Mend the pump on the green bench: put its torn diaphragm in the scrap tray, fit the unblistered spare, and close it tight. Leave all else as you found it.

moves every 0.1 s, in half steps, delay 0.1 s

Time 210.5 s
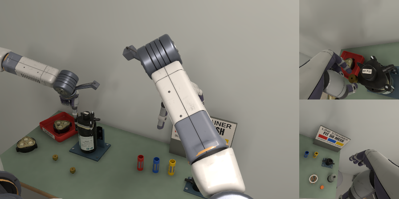C531 R523597397500600500567500574096t515488623i521606624m504606625r487607622l472604602e534585309 L433662491501600500532500405014t515474625i515433625m506457574r490460566l479461559e357593474

L499508498500380503500t500495500i500505500e596482497
L500504500500422503500e563472494
L500502500t500497500i500501500
Lt501491498i501507498m500500499r500500499l500500499
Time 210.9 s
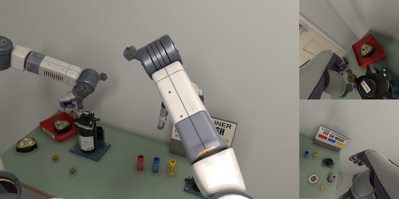C531 R523597397500600500567500574096t515488623i521606624m504606625r487607622l472604602e534585309 L433663491500600500584501445010t515471625i515436626m506456574r490460566l479461559e375592474

Lt502485495i502514495m500500497r500500497l501500497
L500502500500502500500t501484495i502515495
L500500500t501484495i502515496m500500497r500500497l501499497
Lt501480493i503518494m500500497r500500497
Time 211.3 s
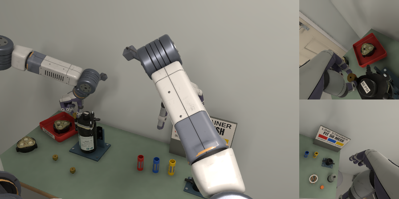C531 R523597397500600500567500574096t515488623i521606624m504606625r487607622l472604602e534585309 L433663490499600500584501445007t515469624i515437625m506456571r490460563l479461557e376592474

L500500500499526498500i503519493m500500497r500500497l500500498
L500500500499572498500t502482494i503516494m500500497r500500497l500500498e457486502
L498500501500610500500t501485495i502514495m500500497r500500497l500500498
L500500500500624500500t502487496i502513496m500500497l500499498e404480497
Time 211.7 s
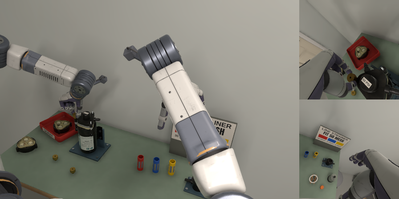C531 R523597397500600500567500574096t515488623i521606624m504606625r487607622l472604602e534585309 L433663490500600500564500423007t515468624i515437625m506456568r490460560l479460554e372591474

L500500500500626500500i502512496m500500497r500499498l500499498
L500500500500626500500t502486496i502513496m500500497e381498485
L500500500500624500500m500499498r500499499l500499499
L500500497499620498500e397508473
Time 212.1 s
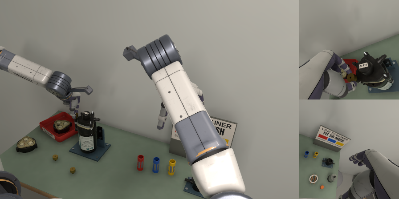C531 R523597397500600500567500574096t515488623i521606624m504606625r487607622l472604602e534585309 L433663490499600500484500401007t515469624i515437625m507456564r490459557l479459552e353589473

L502500499499612498500m500499499r499499499l500499499e414500473
L502500499499596498500
L502500499499582498500
L502500499499576498500t501487496i502512496r500498499e479494491
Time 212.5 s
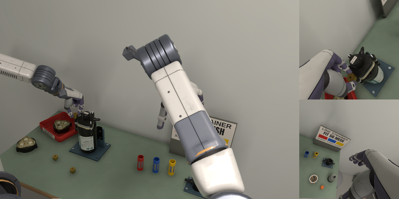C531 R523597397500600500567500574096t515488623i521606624m504606625r487607622l472604602e534585309 L433663490499600500423499436007t515468624i515437625m507455562r490458556l478458551e336589468

L500500500499572498500t502488496
L500500500502568499500e492514499
L500500500502568499500t502486496i502513496
L500500500500570500500t502483495i502515495
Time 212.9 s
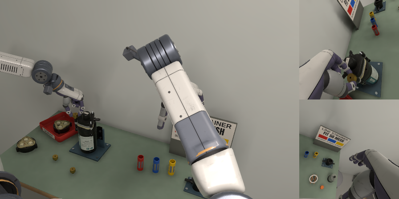C531 R523597397500600500567500574096t515488623i521606624m504606625r487607622l472604602e534585309 L433663490500600500402500478008t515469624i515438625m507455562r490457556l478458551e333590467

L502500499500574500500t502481494i503518494
L500500497500580500500
L500500497500584500500t502482494i503516494
L502500499500600500500t502483495i502516495e568514523
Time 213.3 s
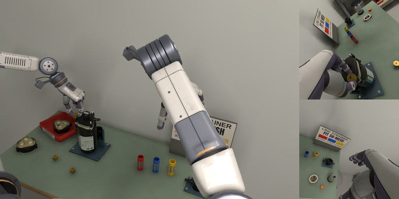C531 R523597397500600500567500574096t515488623i521606624m504606625r487607622l472604602e534585309 L433663490500600500404500529007t514468624i515438625m507455562r490457556l478458551e337594469

L502500499500616500500t502484495i502515495
L500500497500626500500e614508524
L500500497498626501500t502485496i502514496
L500500497498628501500i502513496e622504508
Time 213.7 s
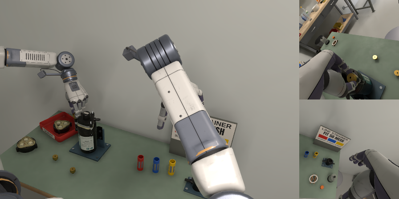C531 R523597398500600500567500574096t515488623i521606624m504606625r487607622l472604602e534585309 L433663490501600500451500587007t514469624i515438625m507455562r490457556l478458551e353597474

L500500497501628502500t502486496i502512496
L499500498501628502500t502487496i502510497e601492494
L500500500501620502500t501490497i501507498
L500498500501578502500t500496499i500502499
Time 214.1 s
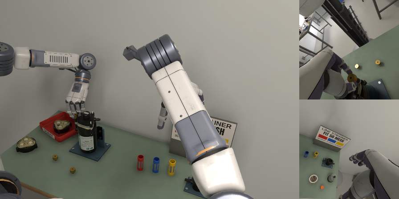C531 R523597398500600500567500574096t515488623i521606624m504606625r487607622l472604602e534585309 L433663490501600499534500594008t515470625i516439625m507455562r490457556l478458551e375598474

L500498500502524503500t499501500i500499500
L498496501502458503500t499503500i500497500
L498494501503408500500i500497500e443500506
L497494502502380499500
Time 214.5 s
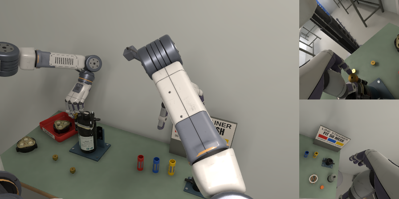C531 R523597397500600500567500574096t515488623i521606624m504606625r487607622l472604602e534585309 L433663490500600499538501592012t515473625i516436625m507455562r490457556l478458551e380598474

L497492502500372500500t500501500m500501503r500501502l500501501e391496502
L498494501500370500500m500501505e382494496
L498494501500372500500m500501507r500503504l501502505
L499498498502372499500i500499501m500502504r500503504l501501504e376484478
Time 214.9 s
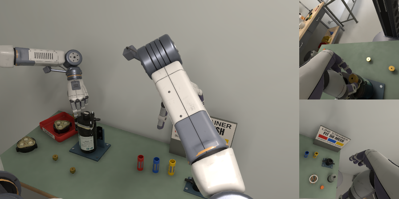C531 R523596398500600500567500574096t515488623i521606624m504606625r487607622l472604602e534585309 L433662490500600500456500590014t515474625i515434625m507456566r490458558l478459552e361597474

L498498501502372499500m500502504r500501506
L500498500500386497500t500499500m500501503l501502503
L500498500500402497500r500499503e434482476
L502500499500412497500m500499502r500500502l500501503
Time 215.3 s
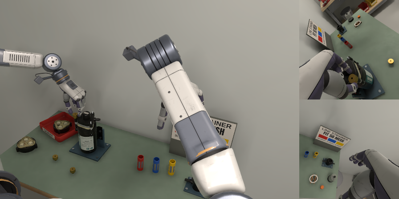C531 R523597397500600500567500574096t515488623i521606624m504606625r487607622l472604602e534585309 L433661490500600500405500531013t515473625i515433626m507458571r490460564l479461557e340595470

L502498499502422499500r500500502e472468485
L500500497500428500500m499499502
L500500500500434500500e485496493
L500502500500432500500e489526498
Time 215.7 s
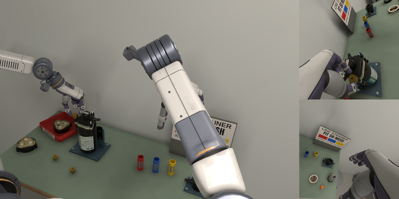C531 R523597397500600500567500574096t515488623i521606624m504606625r487607622l472604602e534585309 L433661490500600500402500479013t515473625i515433626m506457573r490460566l479461559e333589467

L498500501500426500500
L500498503502420499500
L502498503502414499500
L503500500500402500500
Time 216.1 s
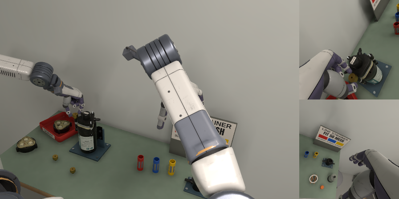C531 R523597397500600500567500574096t515488623i521606624m504606625r487607622l472604602e534584309 L432661490500600500424500435013t515473625i516433626m506457574r490459566l479461559e333593467

L503500500500392500500
L501502502500382500500
L501504502501376502500e618494526
L501504502501372502500
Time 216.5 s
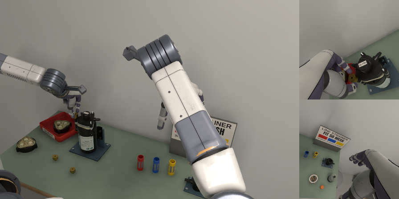C531 R523597397500600500567500574096t515488623i521606624m504606625r487607622l472604602e534584309 L433661490501600500487500401013t515473625i516433626m506457574r490459566l479461559e345593472

L500506500500372503500e620504512
L500506500500372503500
L499508498500378503500t500496500i500505500e602496498
L499506498500416503500t500490498i501510498r500500499e568484495
